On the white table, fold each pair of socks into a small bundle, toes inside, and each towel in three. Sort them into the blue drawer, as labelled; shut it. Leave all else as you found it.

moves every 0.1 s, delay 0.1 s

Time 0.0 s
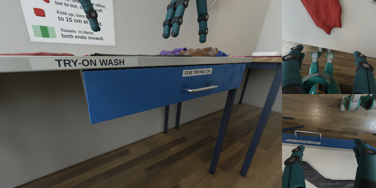C518 R531486331500600500422500438126t500425646i512574647m488574647e604444320 L464482307500600500579500562127t500575645i512426647m488426647e408436258 E462518

hold
R500499500 L500498500
R500495500e500499501 L500494500e500498500
R500489500e500495502 L500489500e501495500
R500484499e500490501 L500485500e501490500
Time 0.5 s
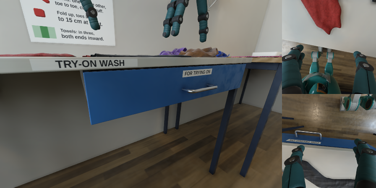C518 R531485331499600500422500438126t500425646i512574647m488574647e604445320 L464481307500600500579500562127t500575645i512426647m488426647e408436258 E462518

R500481499e500486501 L501481499e502487499
R500477500500500500500e499485501 L500477499e503484499
R500478500e499485501 L500477500e503484499
R500480500e500484500 L500480500e503484499
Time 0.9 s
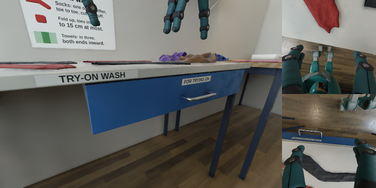C518 R532483330499600500422499438126t500425646i512574647m488574647e604446321 L464479307500600500579500561127t500575645i512426647m488426647e409437257 E462518

R500482500e500483500 L500483500501500501500e502484498
R500482500500500500500e500482499 L500482500e502483498
R499481500e501482499 L500481500e502482498
R500482500e501482499 L500482500e502483498
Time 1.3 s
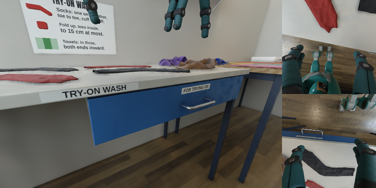C518 R532482330499600500421500438126t500425646i512574647m488574647e604447320 L465479306499600501579500562127t500575645i512426647m488426647e411439256 E462518

R500480500e501480498 L500480500e503481498
R500480500e501480498 L500479500e503481498
R500481500e501480498 L500480500e503481498
R500481500501500501500e501480498 L500481500e503481497
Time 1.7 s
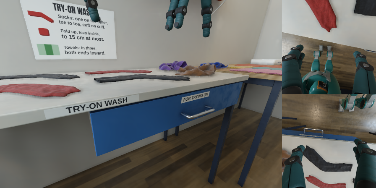C518 R533482329499600500421500438126t500425646i512574647m488574647e605445319 L465478305499600501579500561127t500575645i512426647m488426647e412437254 E462518

R500481500e502478497 L500481500e503480497
R500479499e501475496 L500479500e503478496
R500479500e501474496 L500479500e504478496
R500479500e501474496 L500479499e504478495
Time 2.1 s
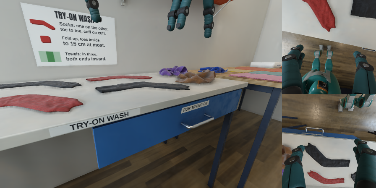C518 R534483328498600501421500438126t500425646i512574647m488574647e606445316 L466479304499600501579500561127t500575645i512426647m488426647e415438252 E462518

R499478500e501473495 L500478500501500501500e504477495
R500480499e501472494 L500480500e505478495
R500482499e502472493 L501481499e505479494
R500481500e502471493 L501481499e506478493
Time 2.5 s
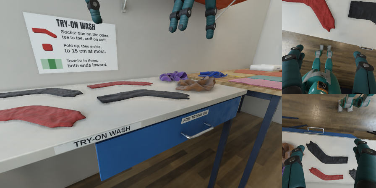C518 R534484326498600501421500438126t500425646i512574647m488574647e607444312 L467480303498600502579500561127t500575645i512426647m488426647e418440248 E462518

R500480500e502469491 L500480500e507477492
R500481499e502465489 L499480500e508477491
R500480499500499500500e501459486 L500480500e510476490
R499482500e499456484 L500484500e512479489
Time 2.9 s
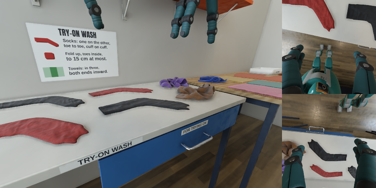C518 R535488325499600501422500438126t500425646i512574647m488574647e609440307 L468483302498600502579500561127t500575645i512426647m488426647e422440244 E462518

R499487501e496453481 L499489500499500499500e513482489
R500494501499500499500e494462484 L499494501e511488491
R500498501499500499500e494478491 L498501501499500499500e506498497
R499503501 L499505501
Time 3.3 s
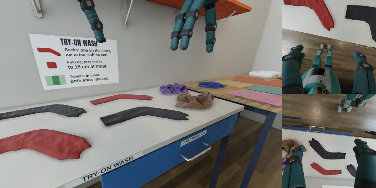C518 R535494326500600500422500438126t500425646i512574647m488574647e606433300 L468490302500600500579500561127t500575645i512426647m488426647e427445240 E462518

hold
R500498500500500501500 L500496500500500500500
hold
hold
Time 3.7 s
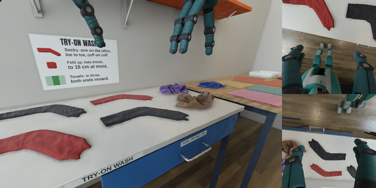C518 R535494326499600500422499438126t500425646i512574647m488574647e606433301 L468491302501600499579500561127t500575645i512426647m488426647e427446240 E462518

E508504
E531516
E559531
L501499500 E576541
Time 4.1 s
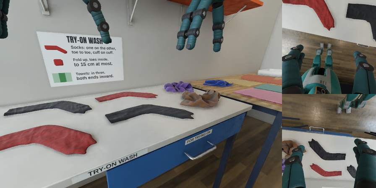C521 R545493322499600500416499446126t500425646i512574647m488574647e613432289 L476489306500600499585500553127t500575645i512426647m488426647e429444248 E468521

E572538
L500499500 E548525
hold
hold
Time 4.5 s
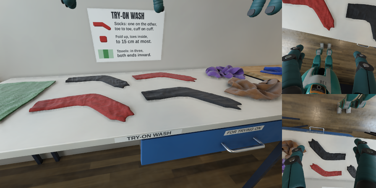C528 R567490309499600500405499469126t500425646i512574647m488574647e625429261 L495486310500600499595500530127t500575645i512426647m488426647e436441266 E482528

hold
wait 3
E502500
E519500
E549500
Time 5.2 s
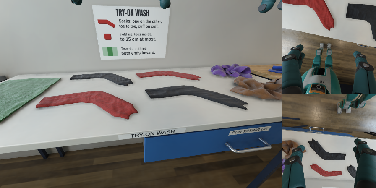C528 R568490308499600500405499470126t500425646i512574647m488574647e626429259 L497486310500600499596500529127t500575645i512426647m488426647e437441267 E483529

E583500
E612500
E627500
E626500
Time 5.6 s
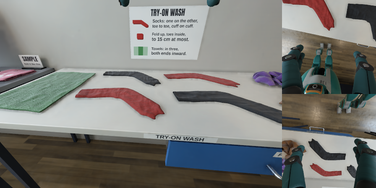C528 R592490280499600500400499505126t500425646i512574647m488574647e629429214 L526486307500600499600500494127t500575645i512426647m488426647e454441288 E504529

E609500
E578500
hold
hold
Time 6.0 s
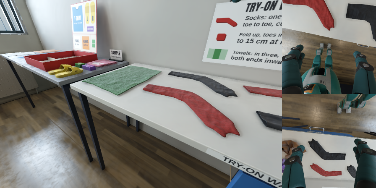C528 R606490237500600501412499548126t500425646i512574647m488574647e610429161 L558486290500600499587500451127t500575645i512426647m488426647e485441303 E529529

hold
hold
hold
hold
hold
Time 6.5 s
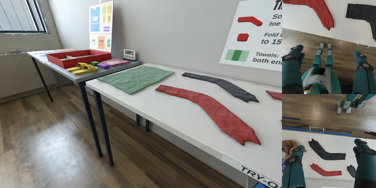C528 R606490232500600501414499551126t500425646i512574647m488574647e608429157 L560486287500600499585500448127t500575645i512426647m488426647e488441303 E531529

E495500
E477500
E448500
E415500
E386500
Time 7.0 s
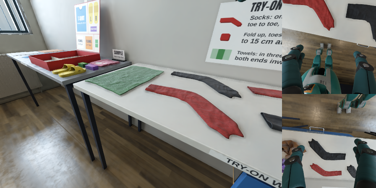C528 R603490251500600501406499535126t500425646i512574647m488574647e619429177 L549486297500600499593500464127t500575645i512426647m488426647e475441300 E521529

E363500
E349500
E345500
E353500
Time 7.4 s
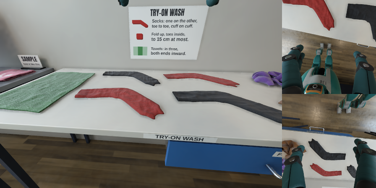C528 R572490305499600500403499474126t500425646i512574647m488574647e627429253 L501486311500600499597500525127t500575645i512426647m488426647e438441270 E486529

E370500
E396500
E429500
hold
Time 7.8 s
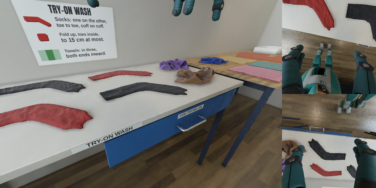C528 R527490329499600500427499432126t500425646i512574647m488574647e600429309 L462486300500600499574500568127t500575645i512426647m488426647e426441235 E458529

hold
hold
hold
hold
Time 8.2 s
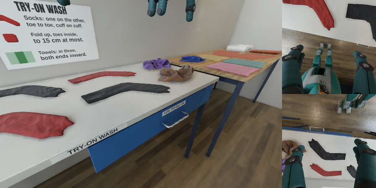C528 R521490330499600500431499427126t500425646i512574647m488574647e595429315 L458486297500600500570500572127t500575645i512426647m488426647e426441230 E454529

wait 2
L493503496500499500500t500492500i500508500m500508500
L485507491500498500500t500488500i500512500m500512500
L480509489500498500500t500489500i500511500m500511500
L479509488500498500500t500491499i500511499m500511499
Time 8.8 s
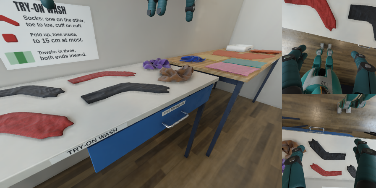C528 R521490330499600500431499427126t500425646i512574647m488574647e595429315 L452488294500600500568500573111t500565646i512437647m488437647e422443227 E454529

L478510487500498500500t500493500i500511500m500511500
L476511486500497500500t500494500i500511500m500511500
L473512484500497500500t500494500i500512500m500512500
L470513483500497501500t500493500i500512500m500512500
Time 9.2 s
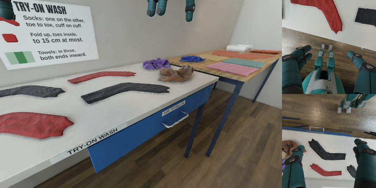C528 R521490330499600500431499427126t500425646i512574647m488574647e595429315 L440494287500600500565500576088t500556646i512451647m488451647e414446219 E454529

L468514482500497501500t500493500i500512500m500512500
L467514481500497500500t500492500i500512500m500512500
L466515480500497500500t500491500i500512500m500512500
L466515480500496500500t500491500i500505500m500505500
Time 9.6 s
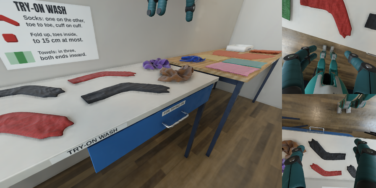C528 R521490330499600500431499427126t500425646i512574647m488574647e595429315 L427499280500600500562500579068t500548646i512464647m488464647e406449208 E454529

L467514481500496500500t500491500i500505500m500505500
L469514482500497500500t500491500i500504500m500504500
L472513484500498500500t500496500i500501500m500501500
L474511485500497501500t500494499i500507499m500507499
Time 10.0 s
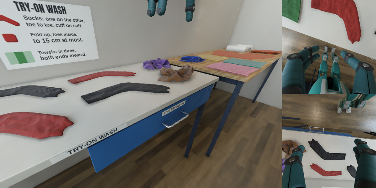C528 R521489330499600500431499427126t500425646i512574647m488574647e595429315 L414505272500600501558499582053t500538646i512468647m488468647e401453198 E454529

L477510486t500497500i500501500m500501500
L479509488499498500500t500495500
L481509489499498500500t500495500i500502500m500502500
L484507491500498500500t500488497i500509498m500509498
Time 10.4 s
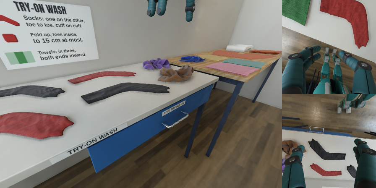C528 R521490330499600500431499427126t500425646i512574647m488574647e595429315 L404510266500600500555500584045t500532645i512471647m488471647e399455192 E454529

L490504494t500499500i500499500m500499500
hold
hold
hold
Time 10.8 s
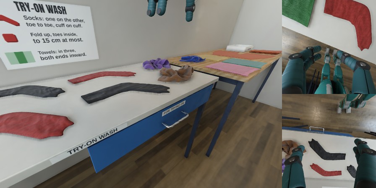C528 R521489330499600500431499427126t500425646i512574647m488574647e595429315 L402510265500600500554500584044t500531645i512470647m488470647e398456190 E454529

hold
R500500501500501500500
R502500502500502500500
R504500504500504500500
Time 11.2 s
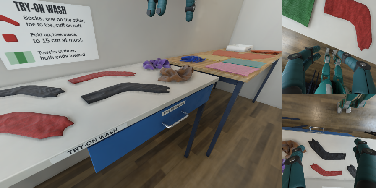C528 R521490330499600500430499428126t500425646i512574647m488574647e595429315 L402510265500600500554500584046t500532646i512470647m488470647e398456190 E454529

R505500506500505501500
R506500508501507502500e508504498
R508501510501509502500e509505498
R509501510500511502500e510507499
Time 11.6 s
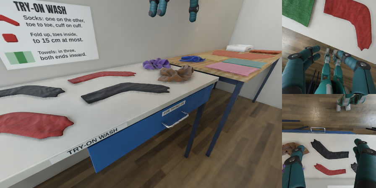C528 R524489334497600501423498436126t500425646i512574647m488574647e599431315 L402510265500600500554500584046t500532646i512470647m488470647e398456190 E454529

R510502511499512503500e511510499
R510503513500513503500e512511500
R509505513499513503500e510515502
R508506513498514504500e511517503
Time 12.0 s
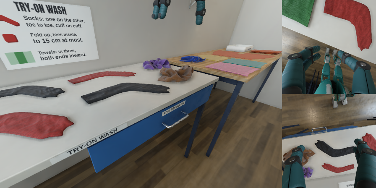C528 R528491339493600501413494452126t500425646i512574647m488574647e604437315 L402510265500600500554500584046t500532646i512470647m488470647e398456190 E454529

R507508512497514504500e510518503
R505509511497514504500e508519504
R502511511496514504500e507521507
R498512510495513504500e504522509
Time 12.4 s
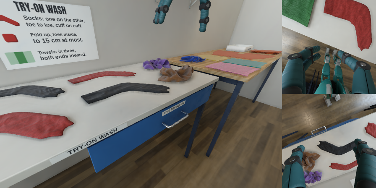C528 R530495345485599497404485475126t500425646i512574647m488574647e607445317 L402510265500600500554500584046t500532646i512470647m488470647e398456190 E454529

R494512508495512504500e500522510
R490514507494511504500e497523511
R487517505494511503500e494523512
R482517503494510502500e489521514
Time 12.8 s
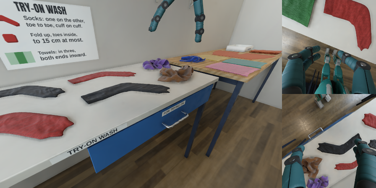C528 R527501347480598492403479491126t500425646i512574647m488574647e606455321 L402511265500600500554500584046t500532646i512470647m488470647e398456190 E454529

R479515501494508501500e485519514 Le500497500
R476515499494507500500e481517515
R473512497495506500500e479513514
R471515495495505498500e475513515
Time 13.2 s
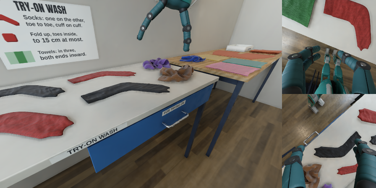C528 R515508346478596485402479505126t500425646i512574647m488574647e598463328 L402510265500600500554500584046t500532646i512470647m488470647e398455190 E454529

R469511493497504498500e473509514
R469509492498503497500e471505513
R469507491498502496500e470502512
R470505491500502496500e469498511
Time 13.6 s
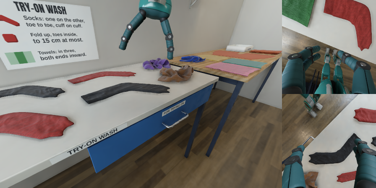C528 R503512343482597482402483510126t500425646i512574647m488574647e585466334 L402510265500600500554500584046t500532646i512470647m488470647e398455190 E454529

R472505491501502495500e469496509
R474502491502502495500e470493507
R476499491504501495500e471490505
R479501492504501495500e472490504
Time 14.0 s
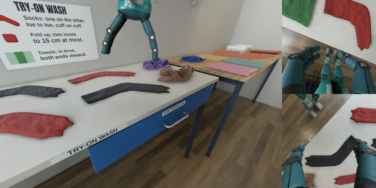C528 R492513339489598486401491512126t500425646i512574647m488574647e571463337 L402510265500600500554500584046t500532646i512470647m488470647e398455190 E454529

R480499494504501495500e475488503
R483497495505501496500e477488501
R485497495505501496500e479489500
R488496496505502497500e482488499 L500499500
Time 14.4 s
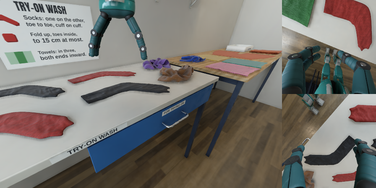C528 R484512337495600493401496513126t500425646i512574647m488574647e561458337 L402510265500600500554500584046t500532646i512470647m488470647e398455190 E454529

R490498497504501497500e484490499
R491497498504501498500e487491499
R494497499504501498500e490492499
R496499499e493495499
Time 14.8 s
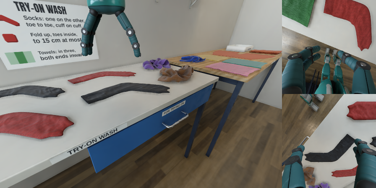C528 R481511336499600499401499515126t500425646i512574647m488574647e555454337 L402511265500600500554500584046t500532646i512470647m488470647e398455190 E454529

R497498499501500499500
hold
hold
hold
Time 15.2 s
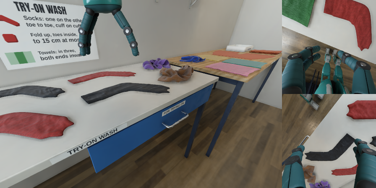C528 R480511336500600500401500515126t500425646i512574647m488574647e554453337 L402511265500600500554500584046t500532646i512470647m488470647e398455190 E454529

hold
hold
B502497499
B506493498
B510489496
